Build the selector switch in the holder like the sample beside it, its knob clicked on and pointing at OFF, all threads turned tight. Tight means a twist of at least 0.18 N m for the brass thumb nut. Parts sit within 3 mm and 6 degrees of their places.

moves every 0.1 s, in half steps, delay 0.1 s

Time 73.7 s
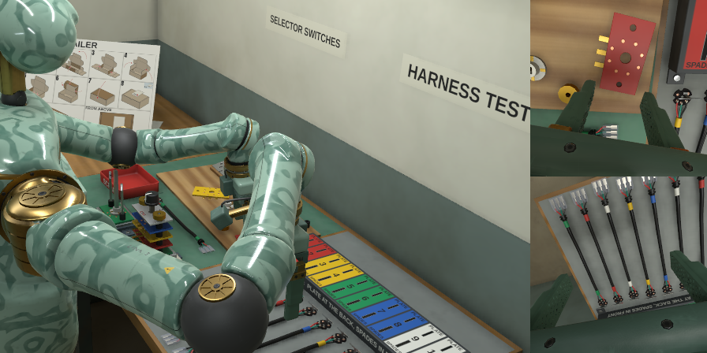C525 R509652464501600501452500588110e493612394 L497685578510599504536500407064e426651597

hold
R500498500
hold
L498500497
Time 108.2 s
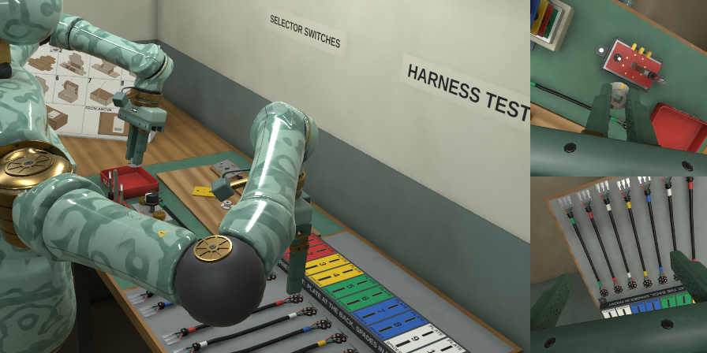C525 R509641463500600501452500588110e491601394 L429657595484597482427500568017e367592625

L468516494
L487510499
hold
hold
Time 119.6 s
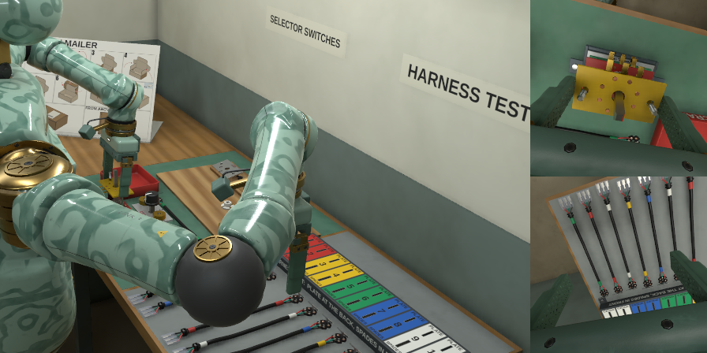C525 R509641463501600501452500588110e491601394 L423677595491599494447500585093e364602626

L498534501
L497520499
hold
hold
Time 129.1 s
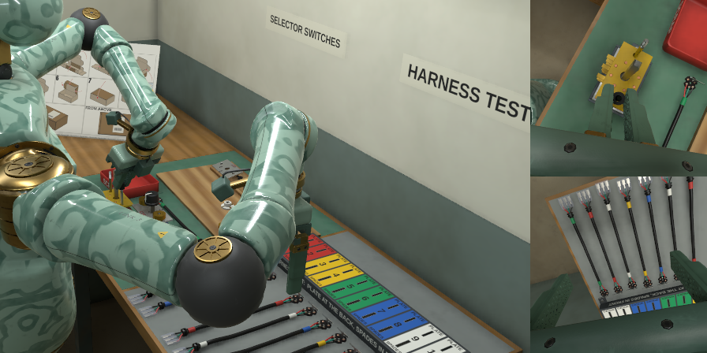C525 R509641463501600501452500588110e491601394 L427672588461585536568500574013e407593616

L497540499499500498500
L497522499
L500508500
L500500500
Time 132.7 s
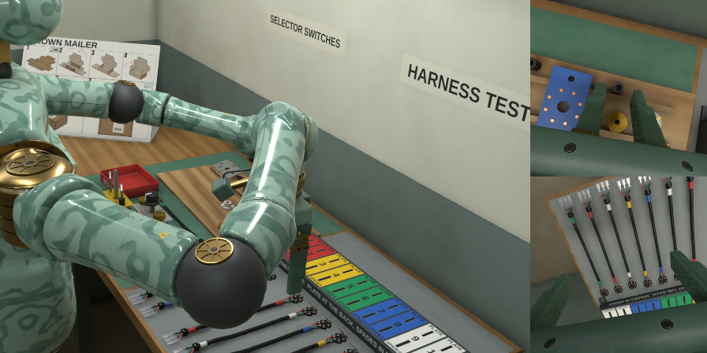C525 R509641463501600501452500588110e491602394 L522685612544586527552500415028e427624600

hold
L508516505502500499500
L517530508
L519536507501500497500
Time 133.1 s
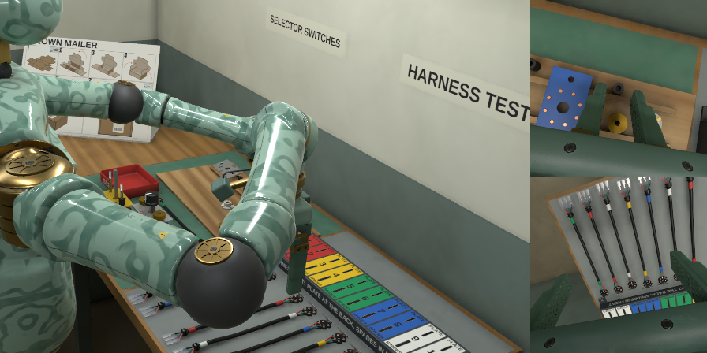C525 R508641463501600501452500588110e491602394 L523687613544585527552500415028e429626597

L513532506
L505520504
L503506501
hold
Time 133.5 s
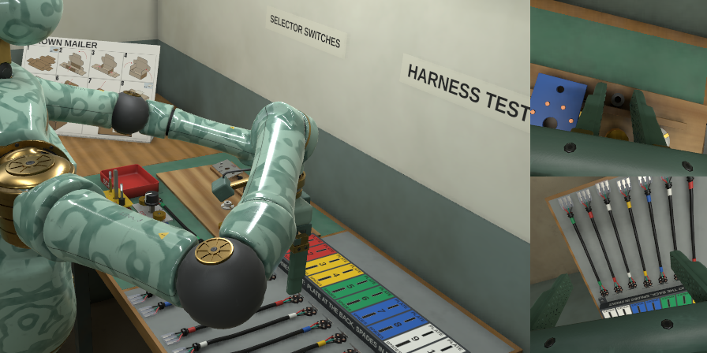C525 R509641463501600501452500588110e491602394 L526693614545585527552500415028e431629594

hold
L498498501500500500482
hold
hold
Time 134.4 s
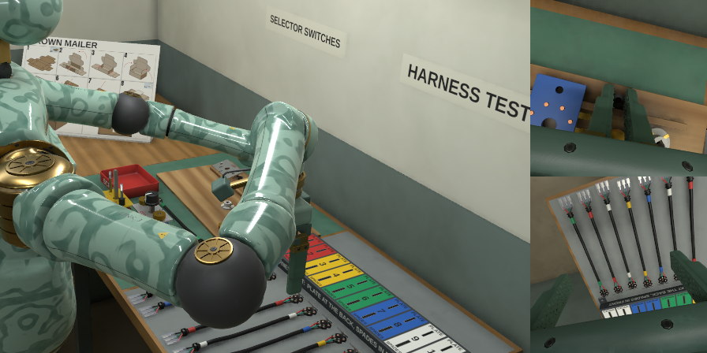C525 R509641463501600501452500588110e491602394 L526693614545585528552500415013e431628594

L491446501500490500500
L468428502500470500500e482458540
L442426501500448500500e477454543
L420442501501434502500e473462536
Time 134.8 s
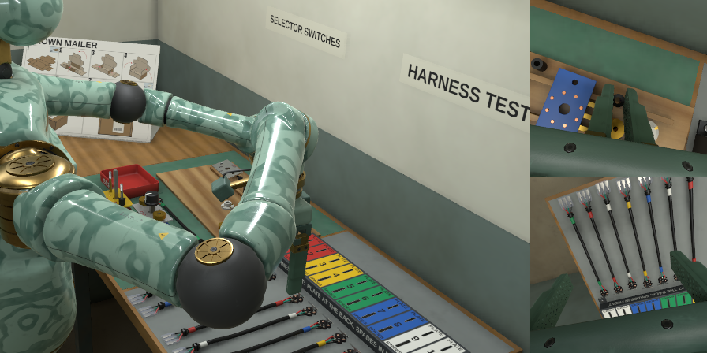C525 R509641463500600501452500588110e491602394 L520680614540584536568499427013e427621601

L408460501499428503500e480472525
L404472502499426503500e486478519
L405474499501426502500e488476515
L404476497501426502500e493474511
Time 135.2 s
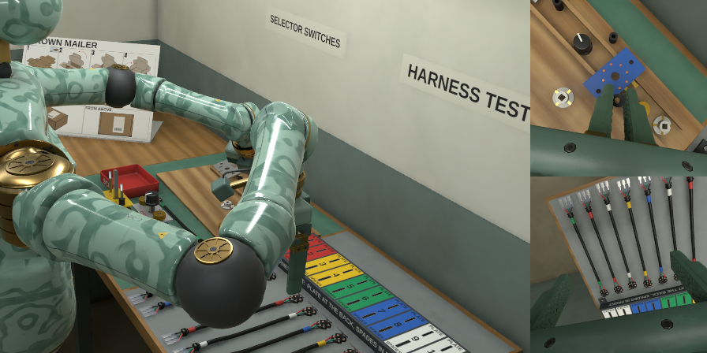C525 R509641463500600501452500588110e491602394 L501673614517585550595499470013e423616606

L402474496499426503500e493466511
L401474494499426503500
L403474493499424503500
L403474493499424503500
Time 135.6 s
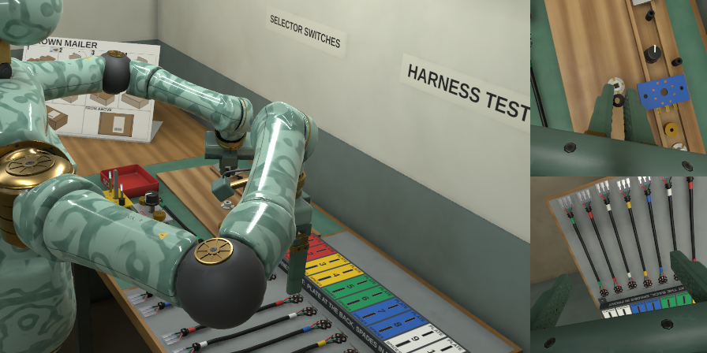C525 R509641463500600501452500588110e491602394 L483668613493585553599499515013e421611609

L402474491499426503500
L404472490499426503500
L404472487499424503500
L404474487499424503500
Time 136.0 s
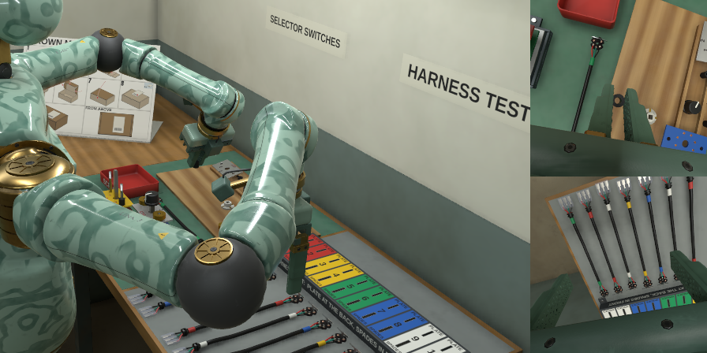C525 R509641463500600501452500588110e491602394 L461662611465585539574499568013e415596612

L405476485499424503500
L407478484498424501500
L407480484498424501500
L408484482498426501500
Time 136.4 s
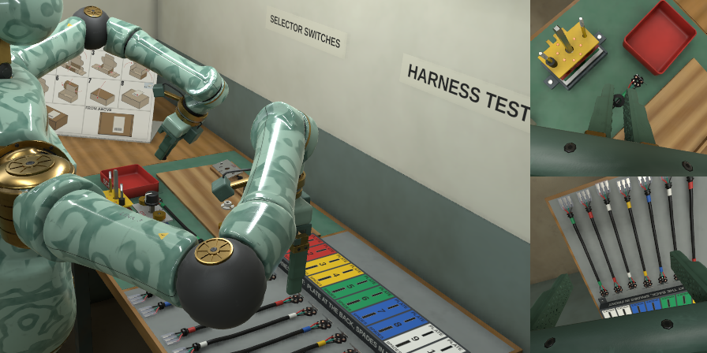C525 R509641463500600501452500588110e491602394 L442657608450585516529499596013e404586616

L407490481498426501500
L404496480498428501500e400504533
L406500482498436501500e394522531
L428510487498456501500e419524521
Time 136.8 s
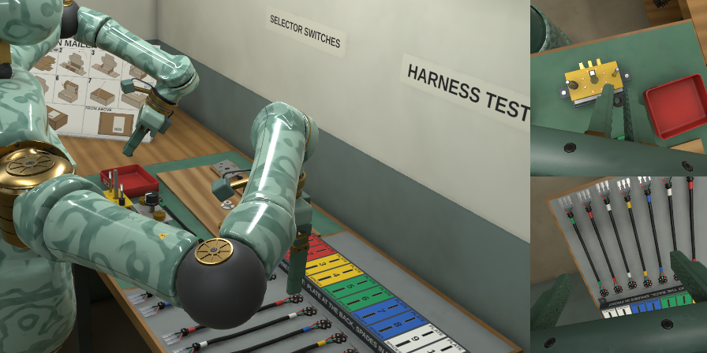C525 R509641463500600501452500588110e491602394 L423656604449585489480500598013e384586623

L455518493499478503500e449526513
L481514496499492503500
hold
hold
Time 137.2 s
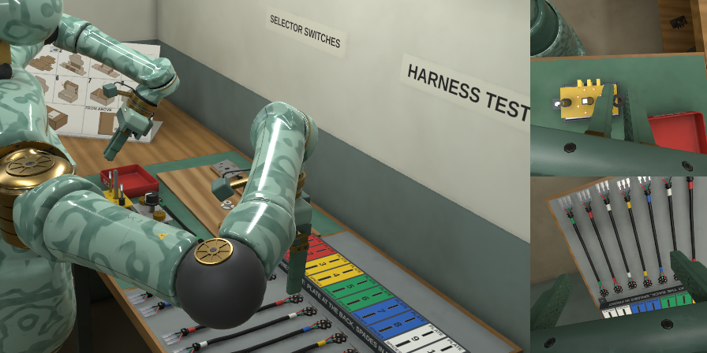C525 R509641463500600501452500588110e491602394 L417659603449584484470500596013e378590624

hold
L497510499
L496522498
L496532498501500497500
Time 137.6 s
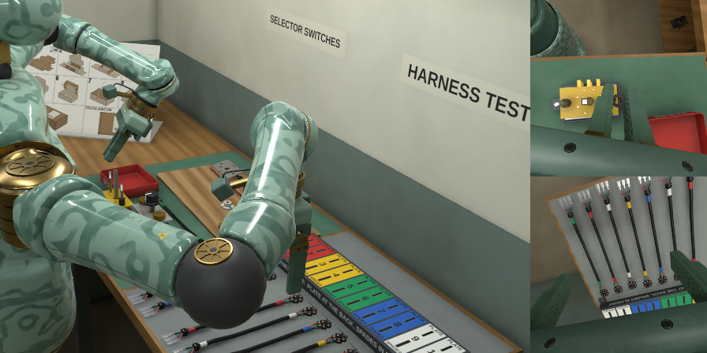C525 R509641463501600501452500588110e492602394 L417661603449584484470500596013e378591625

L499536498
L499532498
L500530500
L500540500
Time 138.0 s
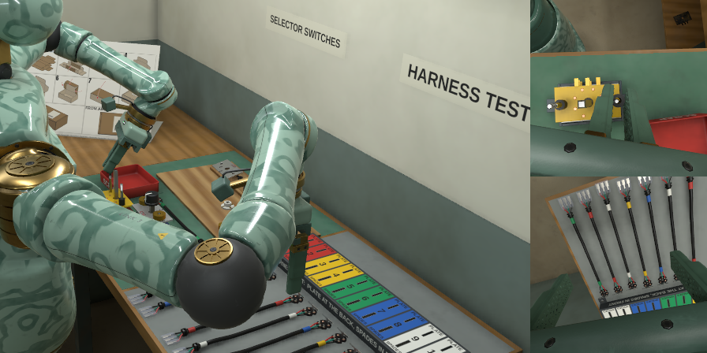C525 R509641463501600501452500588110e492602394 L417668603450585484470500596013e379595625

L499552498
L499552498
L500542500
L497524499
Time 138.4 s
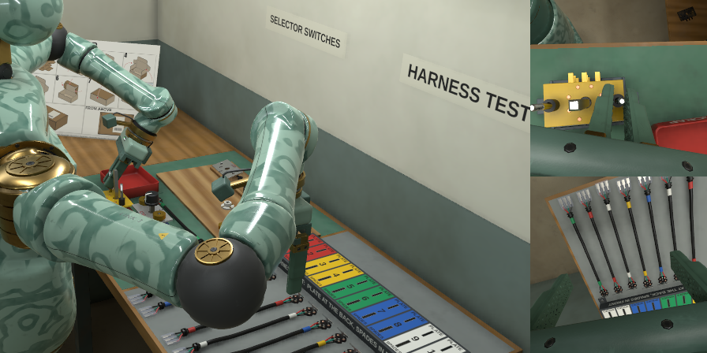C525 R509641463501600501452500588110e492602394 L417678603450585484470500595013e381600626

hold
L499500498
hold
L499500498500500500510
L499500498500500500508
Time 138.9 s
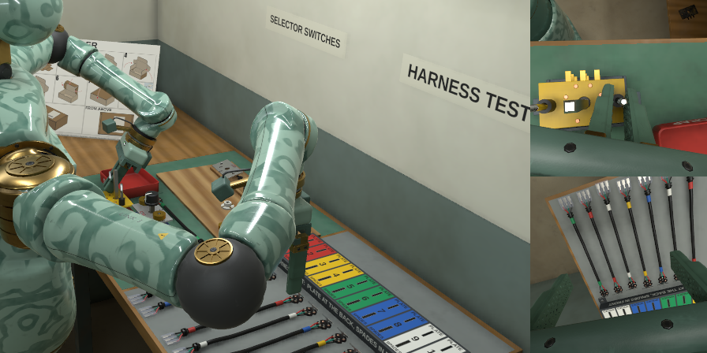C525 R509641463501600501452500588110e492602394 L417679603450585484470500596014e381600626

hold
hold
L500494500
L498472501
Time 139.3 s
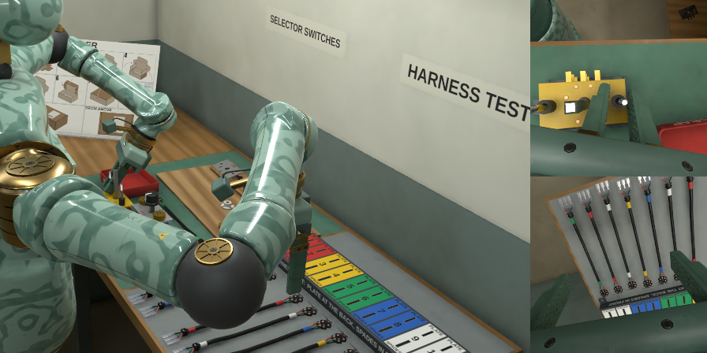C525 R509641463501600501452500588110e492602394 L417679603450585484470500596021e381600626

L498446501
L501418502
L509408504500504500500
L541440509501516497500
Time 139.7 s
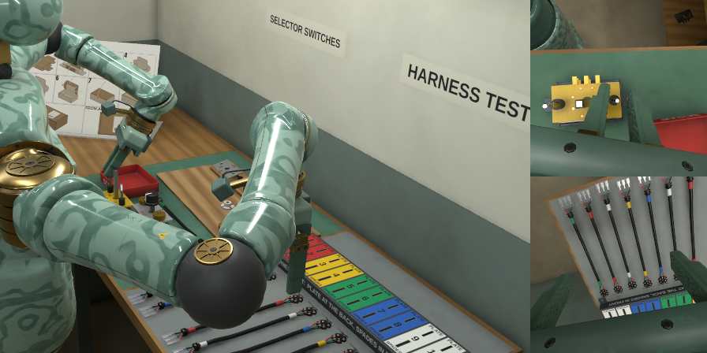C525 R509641463501600501452500588110e492602394 L417667603450585484471500596021e379595625

L576482518500530496500
L597516522501540494500
L604532522502544492500
L603538520501546490500
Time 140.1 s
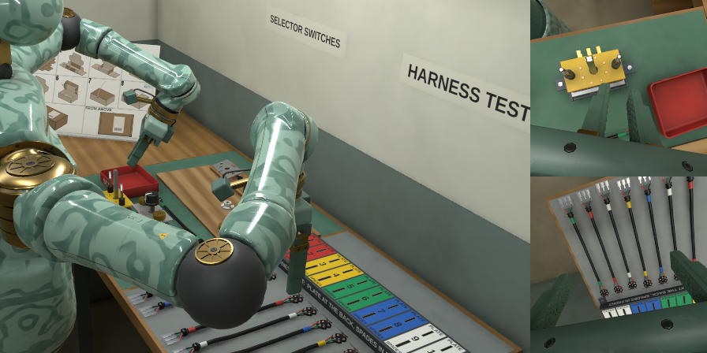C525 R509641463501600501452500588110e492602394 L436665607451587498496501600021e395593622

L604538522498546489500
L604538522498546489500
L606538521497546488500
L606538521497546488500
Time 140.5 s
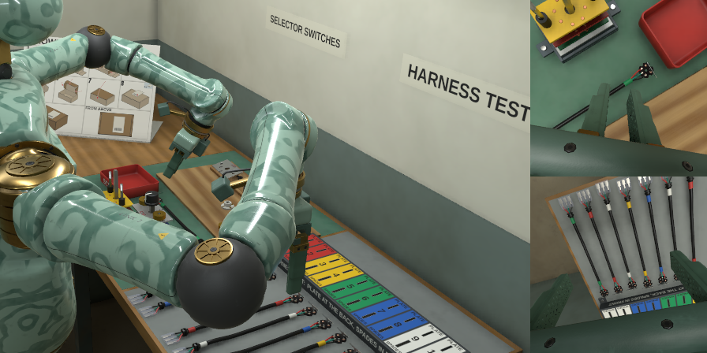C525 R509641463501600501452500588110e492602394 L454672611457590509525502597021e408599617

L606538521497546488500
L606538521498546489500
L603536517498542489500
L588530515497532492500
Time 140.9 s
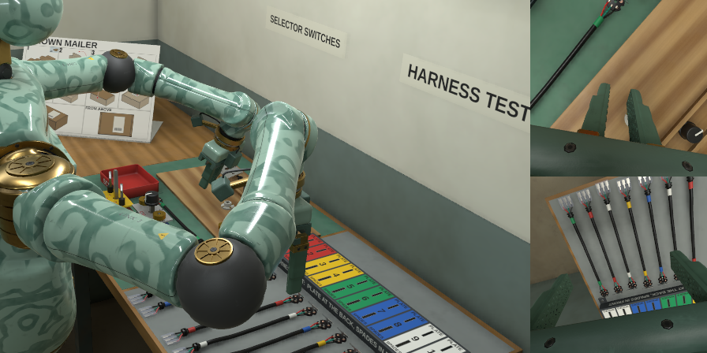C525 R509641463501600501452500588110e492602394 L479680616469593519557502582021e425612605

L565524513498520494500
L536514508
hold
hold
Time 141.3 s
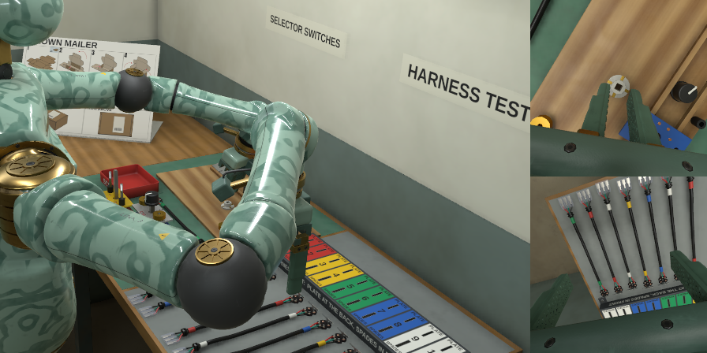C525 R509641463501600501452500588110e492602394 L487683617473594521564501577021e432617596

hold
L497510502502500499508
L495522503
L493530504
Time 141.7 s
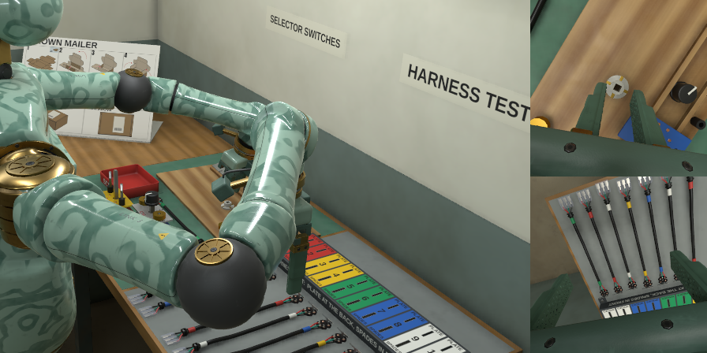C525 R509641463501600501452500588110e491602394 L487686618473594522564500577029e431618597

L494528506
L496526505
L495522503
L496514500
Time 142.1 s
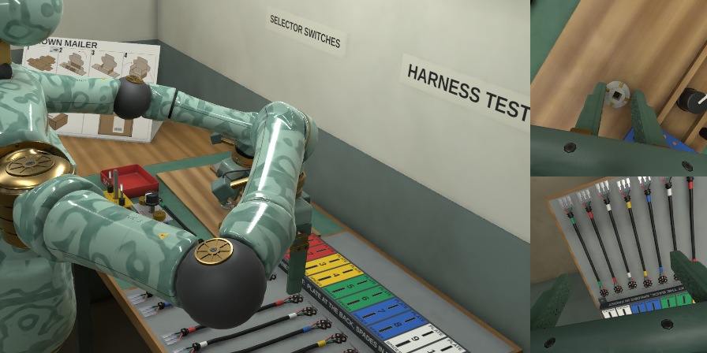C525 R509641463501600501452500588110e491602394 L486691619473594522564500577029e431621596

hold
hold
L500498500
hold
hold
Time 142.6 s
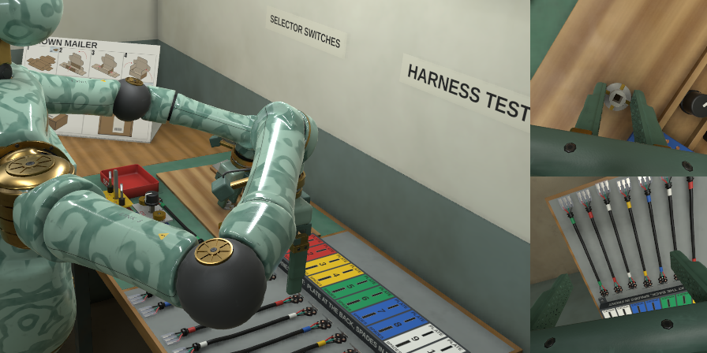C525 R509641463501600501452500588110e491602394 L486692619473594522564500577029e431621596

L500498500499500498484
hold
hold
hold
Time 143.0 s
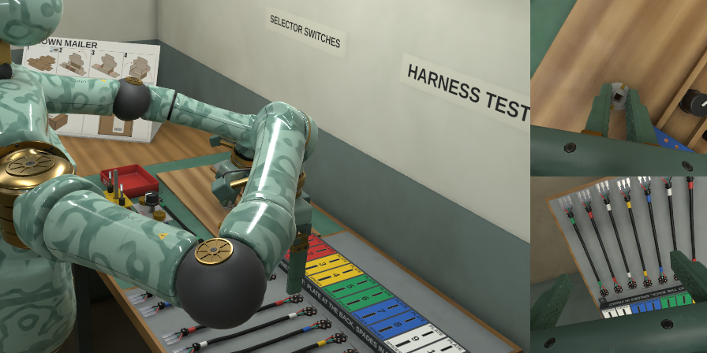C525 R509641463501600501452500588110e492602394 L486692619474594521564500577017e431621596

L497494499
L493472497501500502494
L485446495
L458434486500502500500e457448558
L428436477
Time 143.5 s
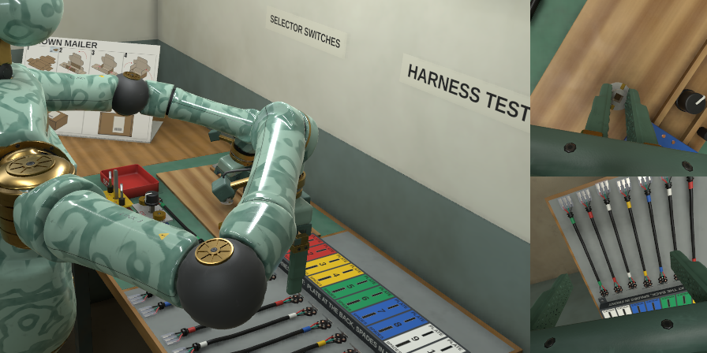C525 R509641463500600501452500588110e491602394 L484685618474594522564500577017e426615603

L408440471
L401444468
L400446466498502504500
L402448465
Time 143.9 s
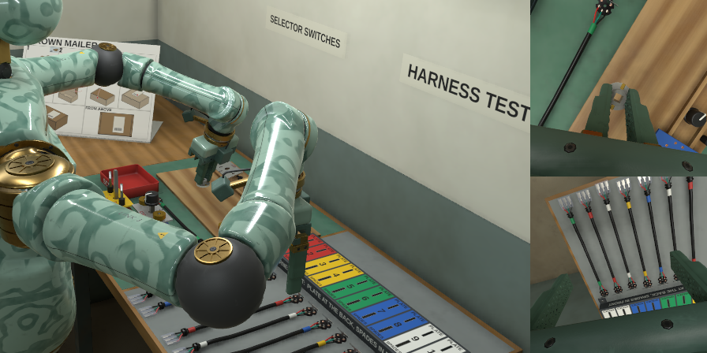C525 R509641463500600501452500588110e491602394 L466673612475594523565499576017e409604617

L401448468
L401448468499500503500
L401450468499502503500
L400456466
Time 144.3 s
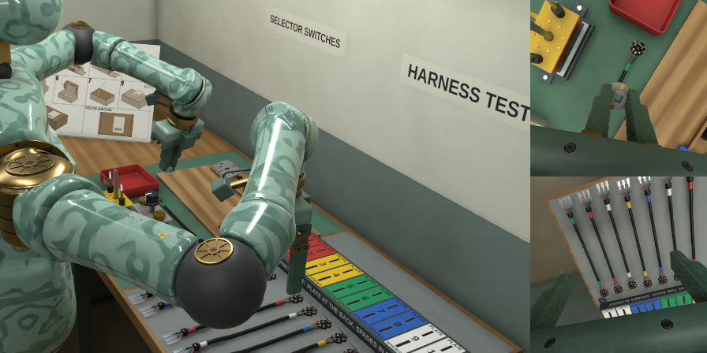C525 R509641463500600501452500588110e491602394 L446662605475594523567499575017e393595622

L398466466
L400482466499500503500
L423500473
L452514483
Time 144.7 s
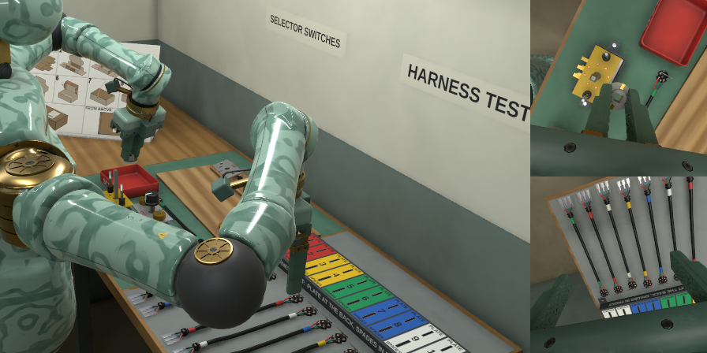C525 R508641463500600501452500588110e491602394 L426656598475594523567499574017e379592625

L477514491
hold
hold
hold
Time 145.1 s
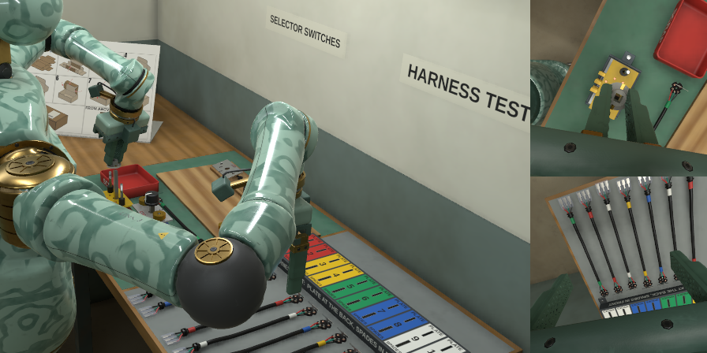C525 R509641463501600501452500588110e491602394 L422659597474594523567500574017e378593625

L503506498500502500500
L507512496
L505518497
L502520499499500498500
L499532498
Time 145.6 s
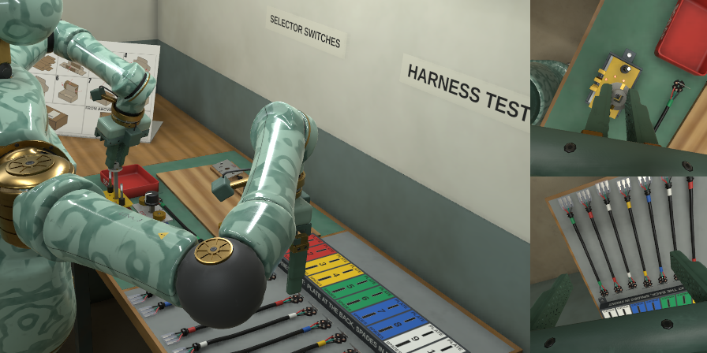C525 R509641463501600501452500588110e491602394 L423662596474594523568501574017e380595625

L499546498
L500556500
L500558500499502498500
L499552498
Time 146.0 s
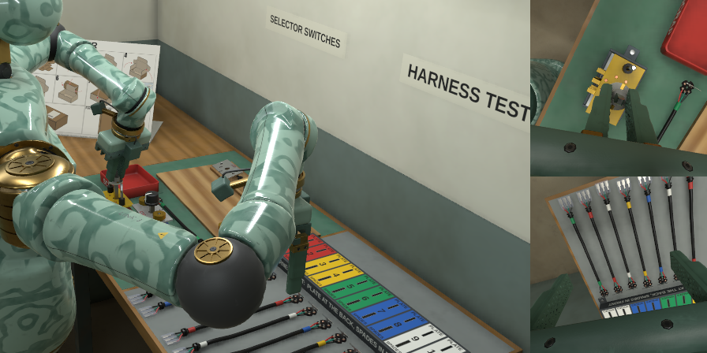C525 R509641463501600501452500588110e491602394 L423672596474594523568501574017e381602626

L499540498
L499522498
hold
hold
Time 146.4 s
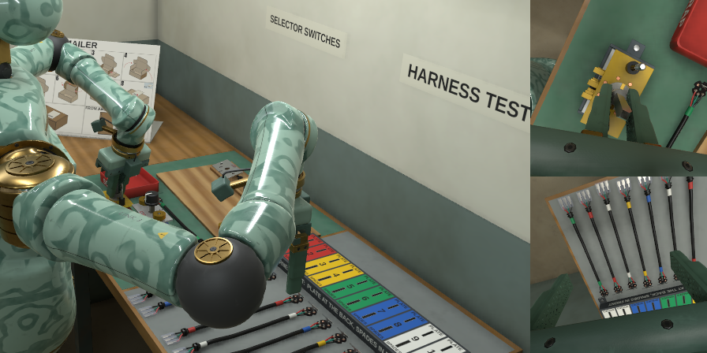C525 R509641463501600501452500588110e491602394 L423679596475594523568500573017e382605626

L500500500500500500540
L500500500500500500540
L499500498500500500539
hold
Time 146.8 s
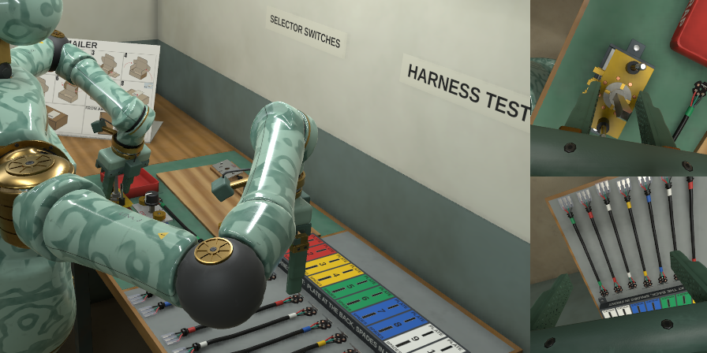C525 R509641463501600501452500588110e491602394 L423679596475594523568500573057e382605626

hold
L500498500
L500494500
L500472500
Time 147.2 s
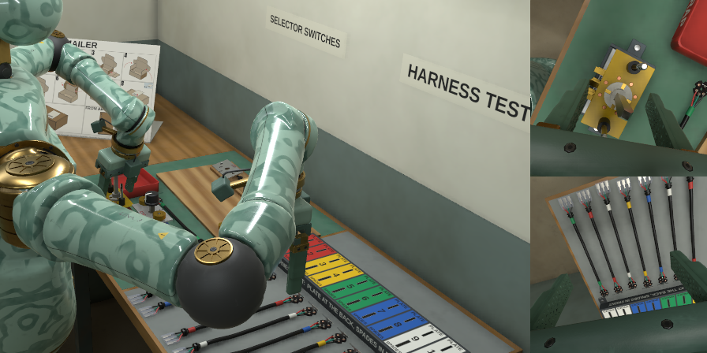C525 R509641463501600501452500588110e491602394 L423679596475594523568500573064e382605626

L501446502
L508422505500502500500
L519414507501508502500
L550438516501530502500
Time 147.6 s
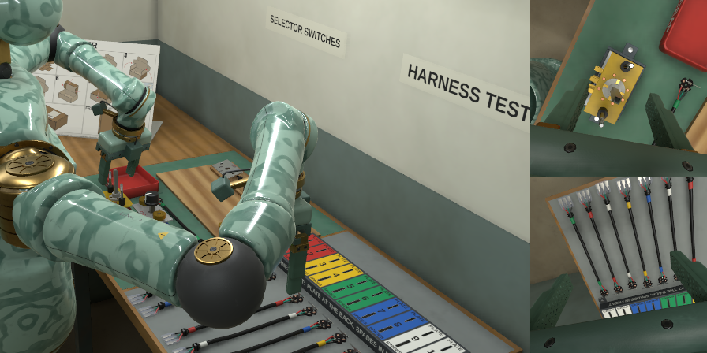C525 R508641463501600501452500588110e491602394 L425664597476594523570500571064e381597625

L580474525501554502500
L595500530501568502500
L596510529503572501500
L594516525503572501500
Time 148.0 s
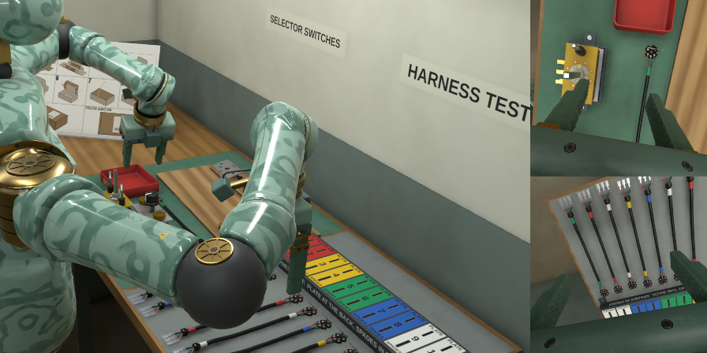C525 R509641463501600501452500588110e491602394 L443662602487594532594501535064e390599624

L593520524502572499500
L592526525503572498500
L592530525502572496500
L589534521502572496500
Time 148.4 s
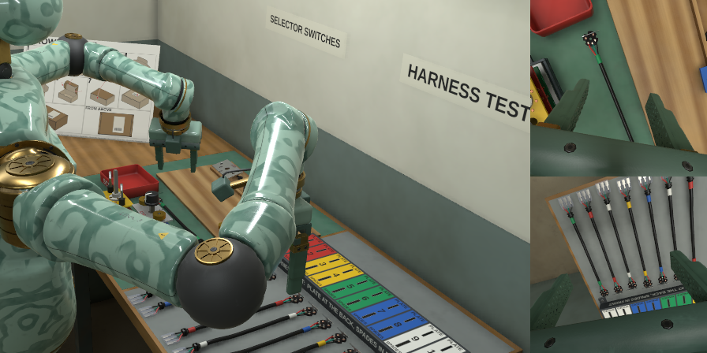C525 R509641463501600501452500588110e491602394 L459666607502593536600501491064e395606623

L588538520502572496500
L588540520502574496500
L587540518502574496500
L587540518502572496500
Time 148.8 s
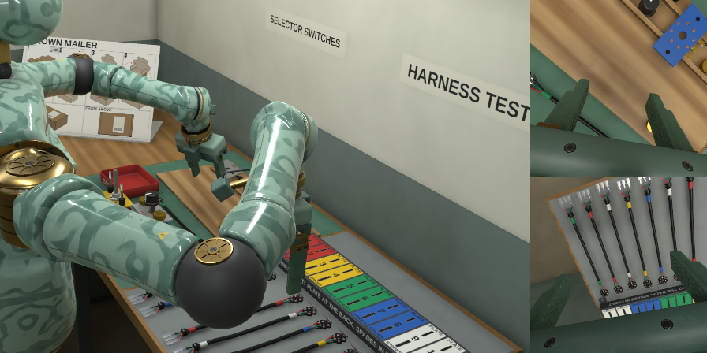C525 R509641463501600501452500588110e491602394 L480674612523593529578500438064e399619620

L586538516502568496500
L575534517501552497500
L558528513501534497500
L533516507
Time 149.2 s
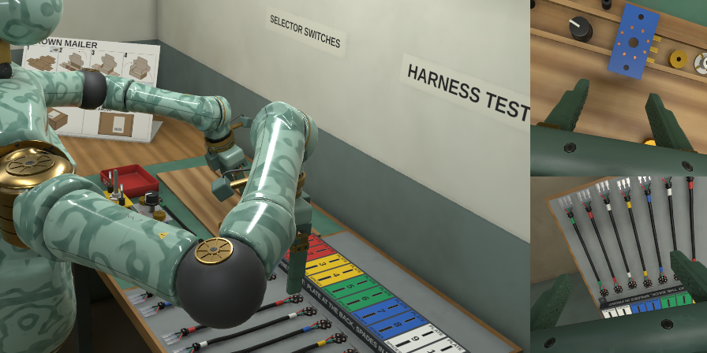C525 R509641463501600501452500588110e491602394 L495681615532593519550500413064e406624616

hold
hold
hold
hold
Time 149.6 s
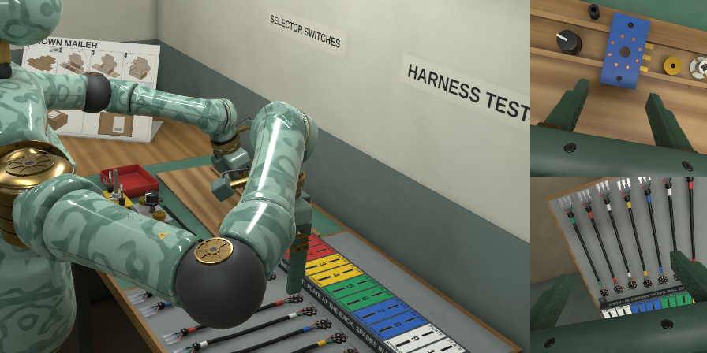C525 R509641463501600501452500588110e491602394 L497682616534592519548500413064e407625615

L500500500
L504512502
L510532505499502498500
L516546506
L516548506
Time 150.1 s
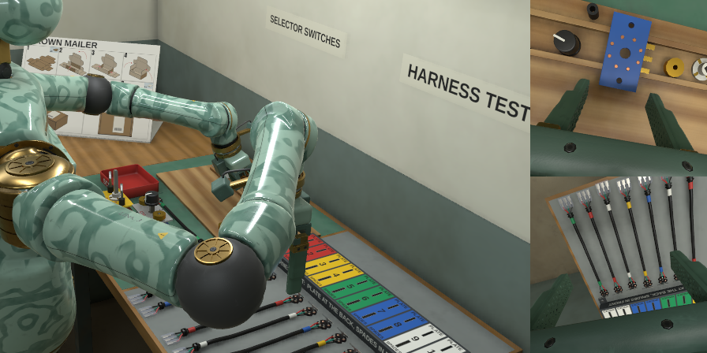C525 R509641463501600501452500588110e491602394 L498687617534592518548499412064e408628613

L510538505502500499500
hold
L500504500
hold
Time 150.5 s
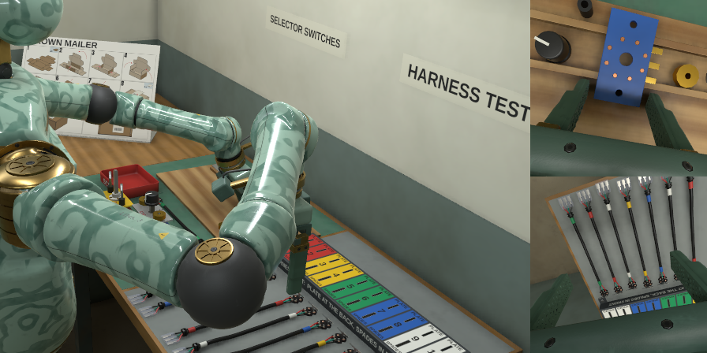C525 R509641463501600501452500588110e491602394 L500693617534592518548500412064e410630612

hold
L500498500500500500473
hold
hold
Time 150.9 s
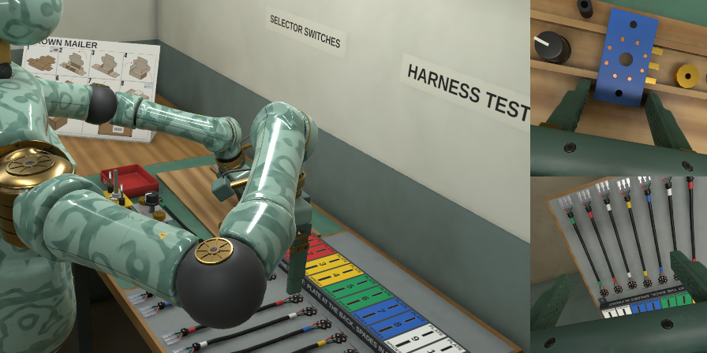C525 R509641463501600501452500588110e491602394 L500693617534592518548500412049e410630611

hold
L496484500500496500500
L491458501500490500500
L479444501500474500500
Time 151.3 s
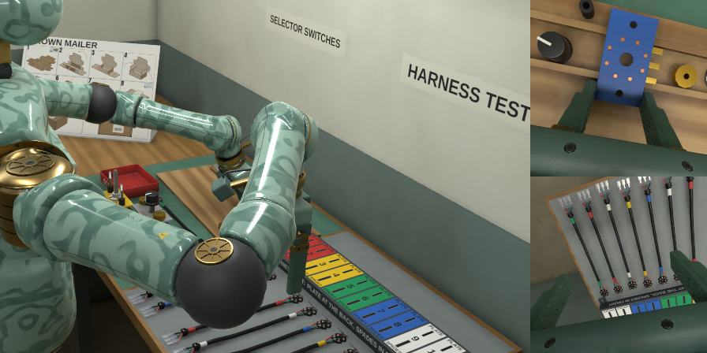C525 R509641463500600501452500588110e491602394 L499689618534592519551500414049e409629613

L462450500500450500500
L452464499500430500500
L450474499501424502500
L451480501501424502500
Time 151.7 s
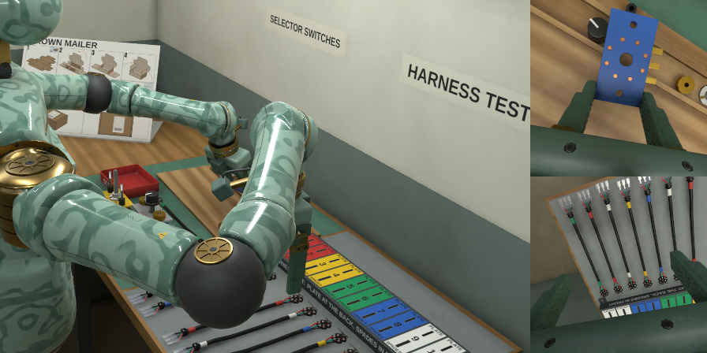C525 R509641463500600501452500588110e491602394 L491681617523592532582499443049e408624615

L451482501501424502500
L450482499499424503500e513472499
L450482496498424501500
L450482496500422500500
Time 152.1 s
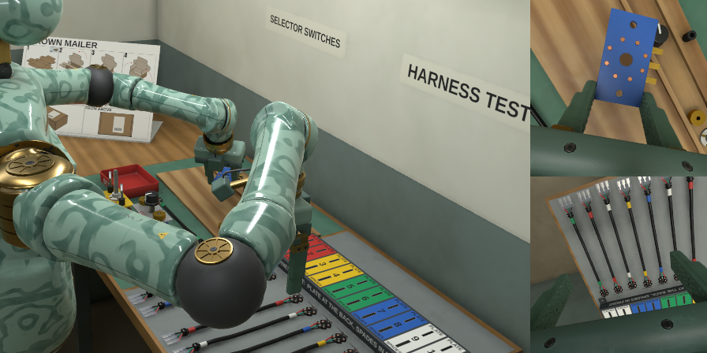C525 R509641463501600501452500588110e491602394 L481677617503592539600499494049e410619615

L451482493501422502500
L451482493499424503500
L451482493499424503500
L451480493499422503500
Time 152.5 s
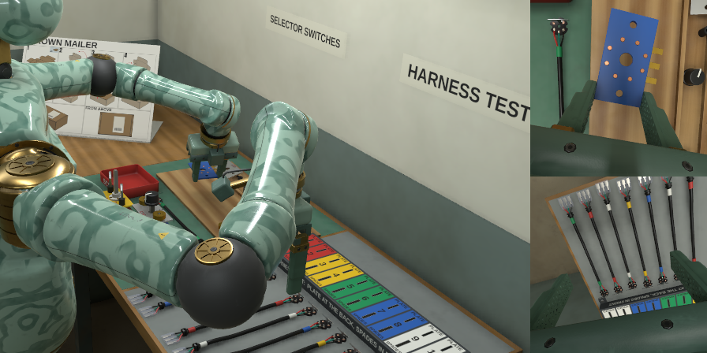C525 R509641463501600501452500588110e491602394 L471674616482592534588500547049e411613615

L451480491501422502500
L451480491501424502500
L451482491500424500500
L453482490498422501500
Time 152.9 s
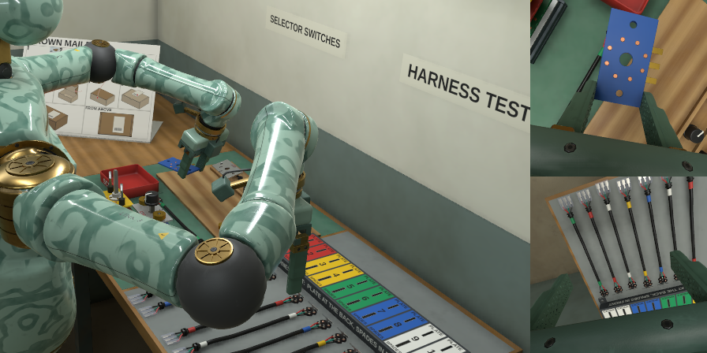C525 R509641463500600501452500588110e491602394 L461670614467592520551499586049e410605616

L455482488498422501500
L456480487498424501500
L456480487500424500500
L458480489501424502500
